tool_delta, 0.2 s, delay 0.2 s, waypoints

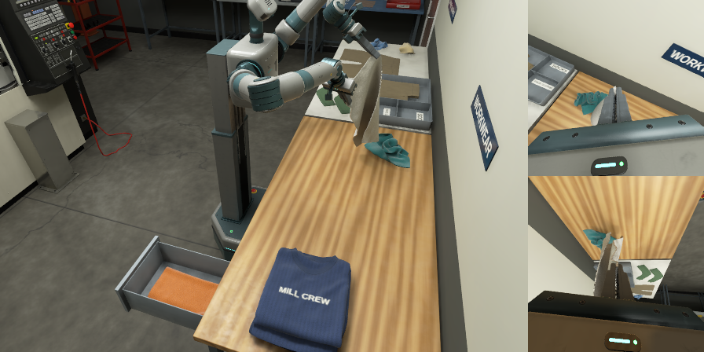R 350 715 1377, 44 76 47, -77 5 63, 3. L 471 560 1494, 75 65 -16, 11 -35 -93, 4. Base. Camera 1941, -1 63 77, 100 2 0

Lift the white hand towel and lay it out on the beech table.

R496515479496515493497 L493471487517489481501 B500501500
